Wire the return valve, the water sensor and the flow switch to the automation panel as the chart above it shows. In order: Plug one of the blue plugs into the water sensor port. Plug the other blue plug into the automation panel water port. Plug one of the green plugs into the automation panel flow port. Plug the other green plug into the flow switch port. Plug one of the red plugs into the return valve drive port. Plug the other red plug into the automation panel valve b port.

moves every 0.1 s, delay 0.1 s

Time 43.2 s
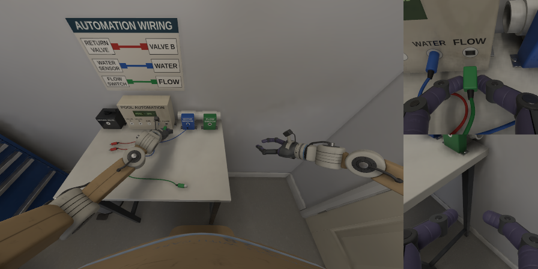C549 R571625344447556563576499565028t500477646i500522647e634569252 L450635376501557582600500499009t500513645i500487646e415600269 E500549

L500498503494499501500
L500498504494500502500
L500498504495500501500
L499498503
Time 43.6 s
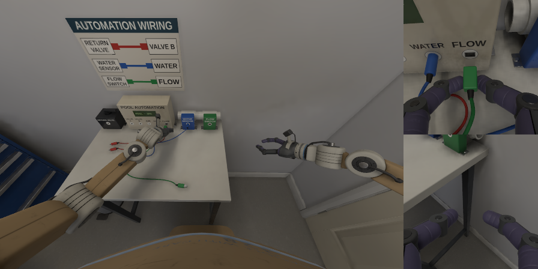C549 R571625344447556563576499565028t500477646i500522647e634569252 L450635378499563578600502500009t500513645i500487646e417599272 E500549

L499498503
L499498503
L500499503
L500499503
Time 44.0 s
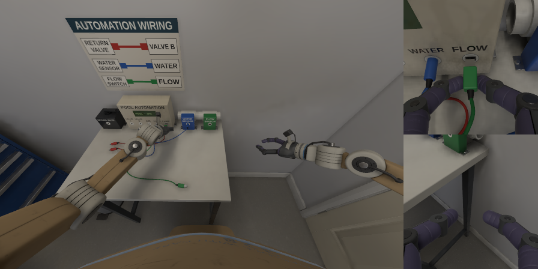C549 R571625344447556563576499565028t500477646i500522647e634569252 L450635380499564577600502500009t500513645i500487646e419598274 E500549

L499498503
L498498505
L499498507
L499498508
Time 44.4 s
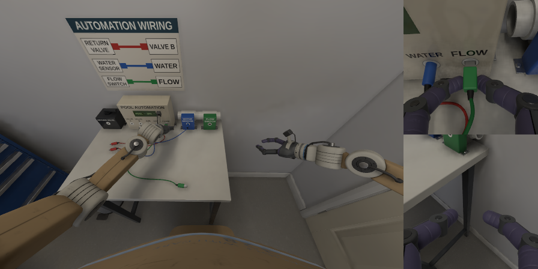C549 R571625344447556563576499565028t500477646i500522647e634569253 L450635382499564577600502500009t500513645i500487646e421597276 E500549

L499498508
L499497508
L499497508
L499498506
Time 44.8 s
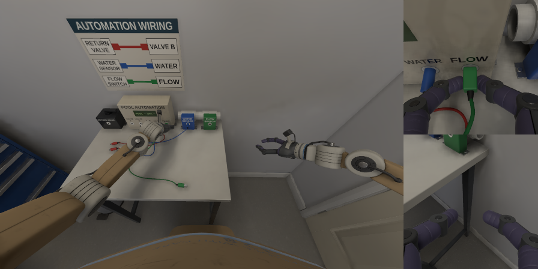C549 R570625345447556563576499565028t500477646i500522647e633570253 L450635384499565576600502500009t500513645i500487645e422596278 E500549

R499499499
L499497501e498497503
L499497498
L499497496
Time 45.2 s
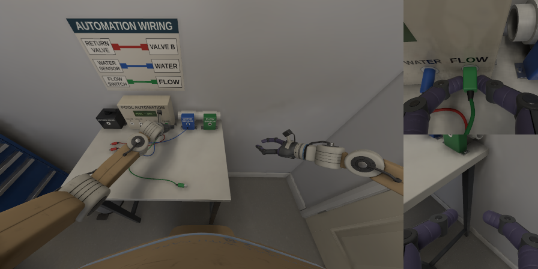C549 R570626345447556563576499565028t500477646i500522647e633570253 L450635384499564576600502500009t500513645i500487645e421596278 E500549

L499497496
L499498496
hold
hold
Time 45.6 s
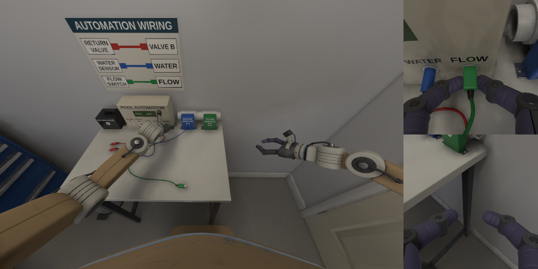C549 R571626344447556563576499565028t500477646i500522647e634569252 L450635383499564577600502500009t500513645i500487646e420596276 E500549

hold
L499498498t500488495i500520491
L499499500t500499500i500501500
L499499499t500502500i500498500
L499497498t500503500i500497500
L499491494
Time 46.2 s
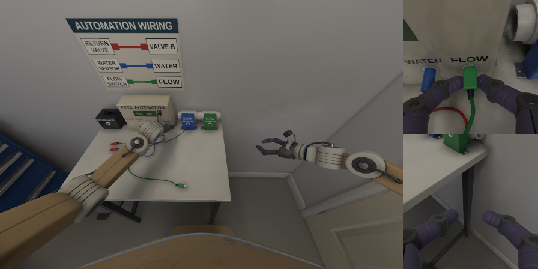C549 R570626344447556563576499565028t500477646i500522647e634570252 L450635383499564577600502500013t500515646i500485646e421596277 E500549

L499484487
L500479478499504499500
L501480473498509499500t500501500i500499500
L501485475497514500500t500502500i500498500
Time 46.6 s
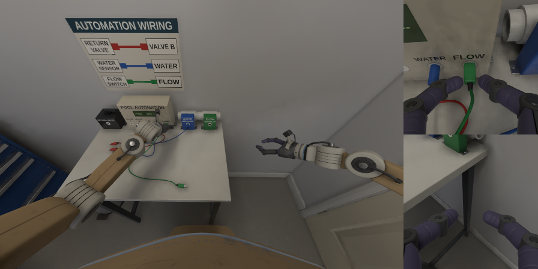C549 R570626344447556563576499565028t500477646i500522647e634570252 L451629377503565576600501495017t500517645i500484646e417599271 E500549

L500491478497517501500t500501500i500499500e502509488
Re500498503 L500495481497518501500t500501501e507506493
L500496482496518500500e511503499
L501498481496518500500
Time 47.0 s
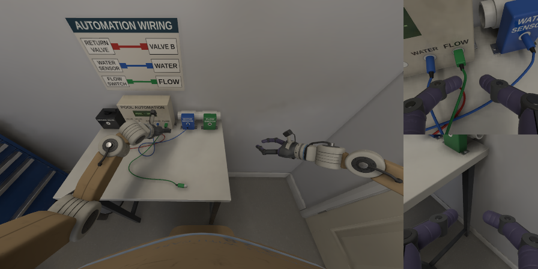C549 R571626344447556563576499565028t500477646i500522647e634569253 L452625368519568571596502472019t500518646i500482646e419602266 E500549

L502499481496519501500
L502499481496519501500
L502500481496518501500e491488516
L503499480496519501500e480485517
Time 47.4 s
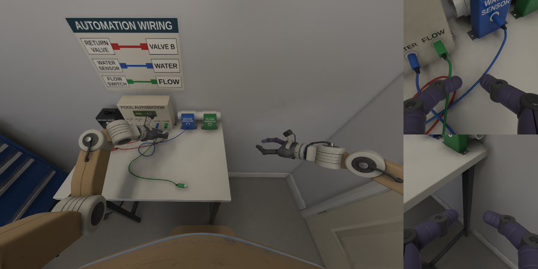C549 R571626344447556563576499565028t500477646i500522647e634569253 L453625361534571562587502450020t500519646i500482646e420601269 E500549

L503499479495519502500e469481516
L503500479495519502500e463478514
L502501478496519502500e464476512
L502501477496519503500e468476511
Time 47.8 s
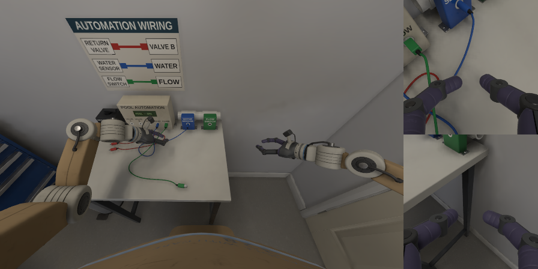C549 R571626344447556563576499565028t500477646i500522647e634569253 L455625351547575546568502427020t500519646i500482646e405593274 E500549

L503500476496519503500e474476511
L504500475496518503500e479477510
L504500474496518503500e483479509
L505501472497518504500e486480509
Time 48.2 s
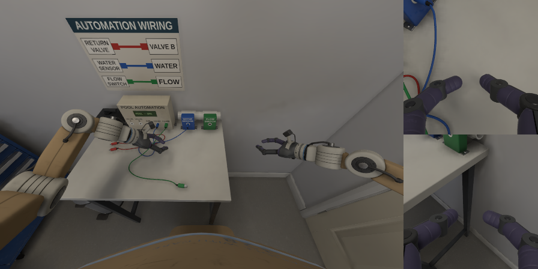C549 R571626344447556563576499565028t500477646i500522647e634569253 L457626341553580529546502411020t500519646i500482646e396584278 E500549

L505501470497518505500e489480509
L506500468497518505500e491481509
L507500466497518506500e494482509
L508502462498518507500e496484509
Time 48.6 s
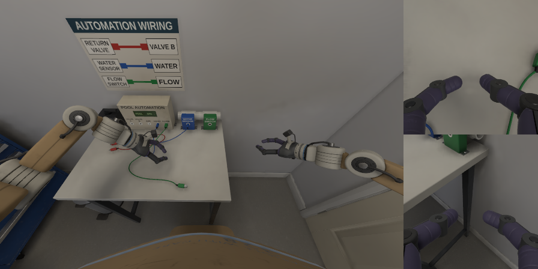C549 R571626344447556563576499565028t500477646i500522647e634569253 L460627328552585512521501402020t500519646i500482646e391576281 E500549

L510503460498517507500e499486509
L512507460499516507500e503487511
L515511463499514508500e508487514
L516513473499511507500e513491515
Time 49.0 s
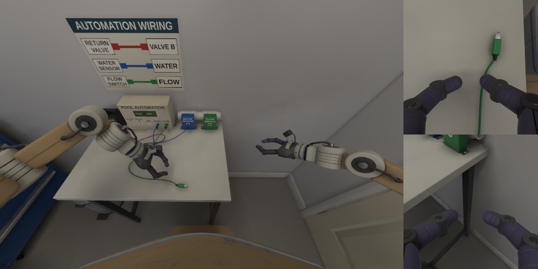C549 R571626344447556563576499565028t500477646i500522647e634569253 L464629313545590501500501400020t500519646i500482646e391572283 E500549

L513513486499508505500e515495513
L508508493e510498508
L502501498500501500500
hold
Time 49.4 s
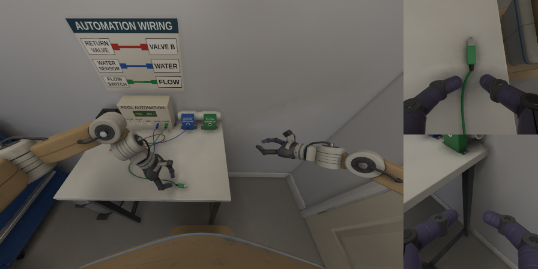C549 R570626344447556563576499565028t500477646i500522647e634569253 L469635305537593495488499401020t500519646i500482646e395570288 E500549

hold
L504502498e504497504
L510506497500501500500e508496507
L515510497e512497508
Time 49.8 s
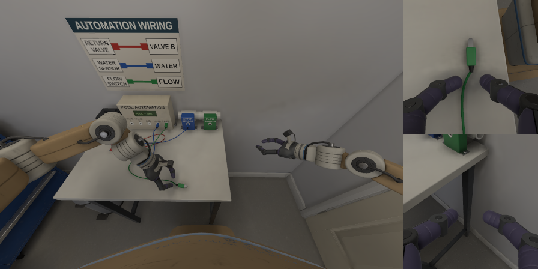C549 R571626344447556563576499565028t500477646i500522647e634569253 L470635305538593495488500401020t500519646i500482646e396569289 E500549

L517513496e514500507
L514513497501500500500e513504505
L511513497e511507502
L507511497
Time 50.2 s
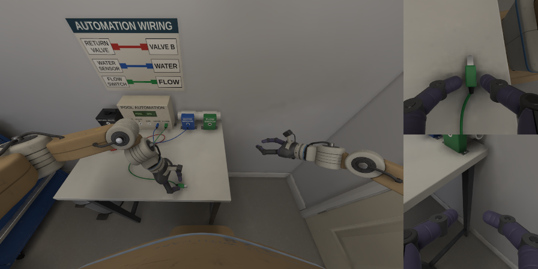C549 R570626344447556563576499565028t500477646i500522647e634569253 L477641305537593495487500401020t500519646i500482646e401569292 E500549

L503507498t500494500i500504501
L501504498
L500502499t500494500i500504500
Lt500495500i500506500
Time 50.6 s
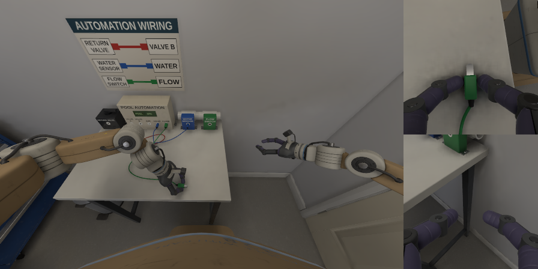C549 R570626344447556563576499565028t500477646i500522647e634569253 L479644304537593495487500401013t500514646i500485647e403571292 E500549

Lt500495498i500507497
Lt500486493i500522490
Lt500477487i500533480
Lt500480490i500528485
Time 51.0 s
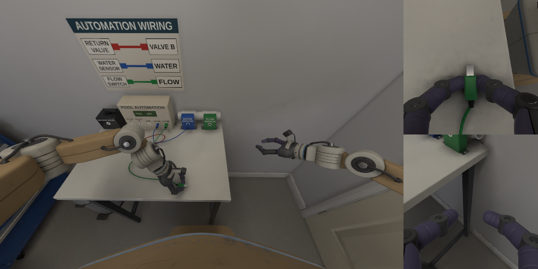C549 R570626344447556563576499565028t500477646i500522647e634569253 L479645304537593495487500401008t500512645i500487646e403571292 E500549

L499499499t500494498i500510497
L498495498t500503501i500498501
L498488498t500505501i500496501
L495482499t500506500i500494500
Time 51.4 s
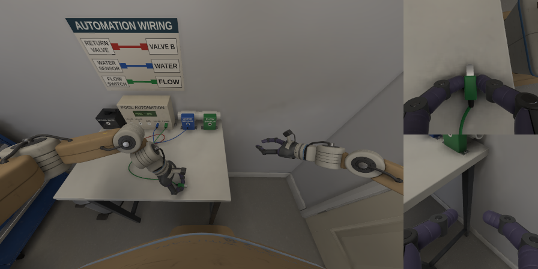C549 R570626344447556563576499565028t500477646i500522647e634569253 L479643304537593495487500401013t500515646i500485647e403570292 E500549

L487478501t500506500i500494500
L480477502t500502500i500498500e483481500
L478485502500499500500e482484498
L481495502
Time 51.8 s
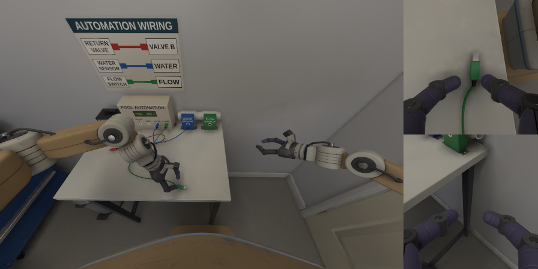C549 R570626344447556563576499565028t500477646i500522647e634569253 L474635305537593496487501401022t500519646i500481647e398566292 E500549

L488500500
hold
hold
hold
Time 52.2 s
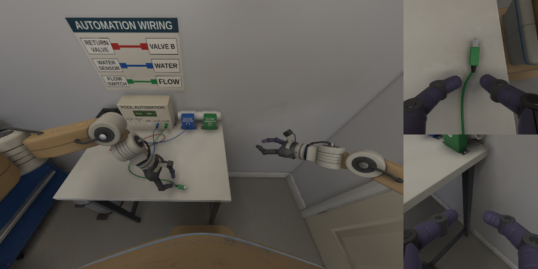C549 R571625344447556563576499565028t500477646i500522647e634569253 L470635305537593496488500401020t500519646i500482647e394564290 E500549

hold
L504502498500502500500
L509506496500504500500
L514510494500506500500
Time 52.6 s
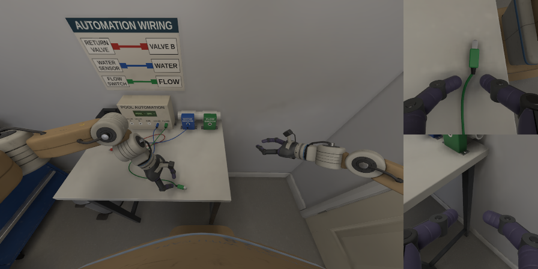C549 R571625344447556563576499565028t500477646i500522647e634569253 L472636305537593494485500401020t500519646i500482647e397565291 E500549

L516512494500506500500
L515513495500505500500
L511514496500503500500
L507511497
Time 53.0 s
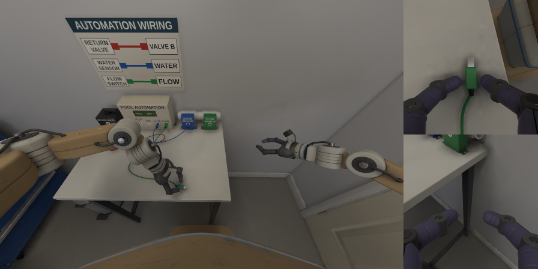C549 R570625344447556563576499565028t500477646i500522647e634569253 L477642303536593491478500402020t500519646i500482647e401567293 E500549

L503507498t500495500i500506500
L501504498
Lt500495500
Lt500495500i500505500
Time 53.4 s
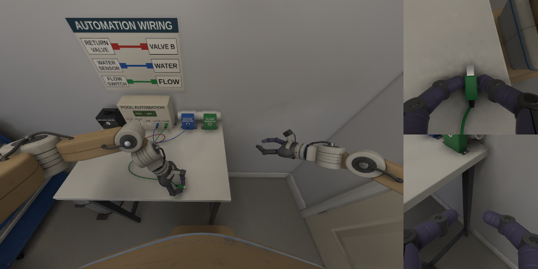C549 R570625344447556563576499565028t500477646i500522647e634569253 L479644303536593491478500403012t500514646i500486647e404570293 E500549

Lt500496498i500507497
Lt500486494i500521490
Lt500478487i500533480
L498500499t500475486i500536478
L498490500
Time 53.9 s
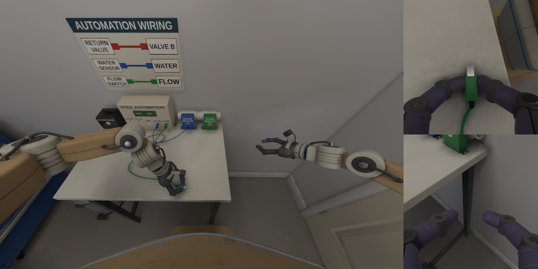C549 R570625344447556563576499565028t500477646i500522647e634569253 L479644303536593491478500403007t500512645i500488646e404570293 E500549

L498478500501501498500
L498470501503501493500t500481491i500529484
L497467502505500487500t500486494i500522490
L497468505506498484500t500483492i500525487
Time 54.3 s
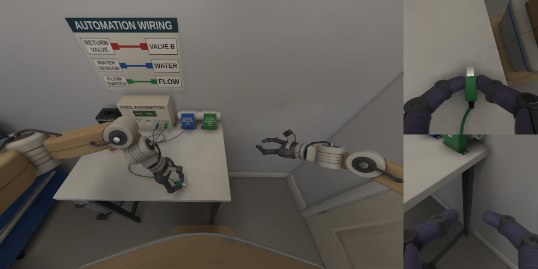C549 R570625344447556563576499565028t500477646i500522647e634569253 L479633303545589495477506403008t500513645i500488646e397566291 E500549

L500470508507495483500t500481490i500529484
L505475511506492484500t500478489i500532481
L508481513505489485500t500476487i500535478
L510486514503486487500
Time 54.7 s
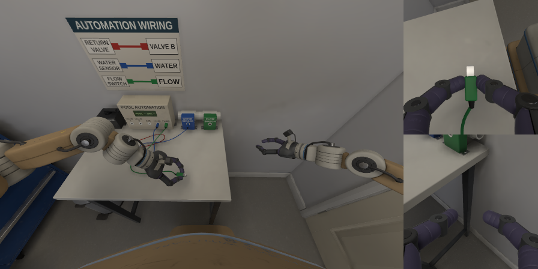C549 R571625344447556563576499565028t500477646i500522647e634569253 L481623308562578507489517402007t500512645i500488646e388567284 E500549

L510489513501484488500e493509487
L510492512499484488500e495510488
L510494511498484488500
L509495509497484489500
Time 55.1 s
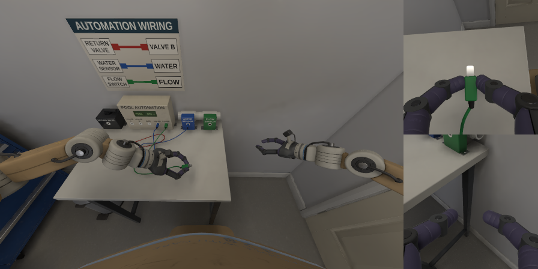C549 R571626344447556563576499565028t500477646i500522647e634569253 L486619315572565524518516403007t500512645i500488646e384573277 E500549

L508495508496484489500
L508496508494484489500t500479489i500532481
R498498498 L508495507494485489500t500476487i500535478
R493497495501502502500 L508496507494485489500t500481491i500529484
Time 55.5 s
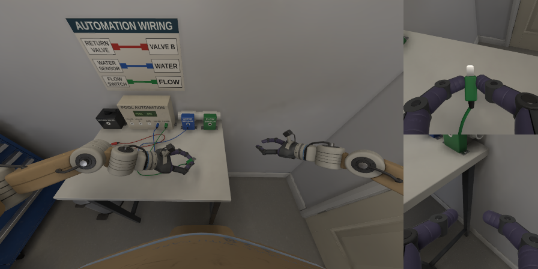C549 R571626344447556563576499565028t500477646i500522647e634569253 L490618319574557535539506408007t500512645i500488646e385577274 E500549

R486496491501503505500 L507496507494485489500t500486494i500522489
R477495486503505508500 L507496506493485489500t500489495i500519491
R468494481504506511500 L507497505493486488500t500486494i500522489
R464493478505507513500 L506497506493487488500t500483492i500526487
